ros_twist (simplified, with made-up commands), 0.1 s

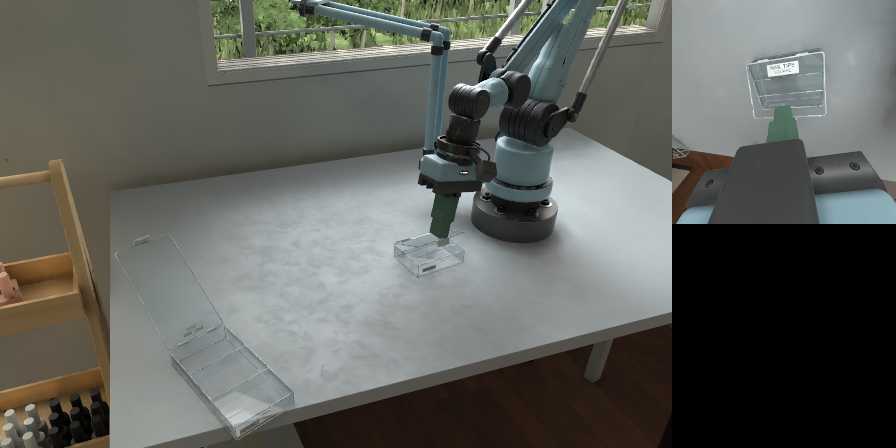R 213 -85 76, 19 -7 -98, -80 57 -19, 0. Camera 1037 133 575, -77 -39 -51, -45 89 0

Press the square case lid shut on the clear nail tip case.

twist: {linear: {x: 0.020, y: 0.029, z: -0.059}, angular: {x: -0.01, y: -0.04, z: 0.00}}
gripper: {position: 0.000}
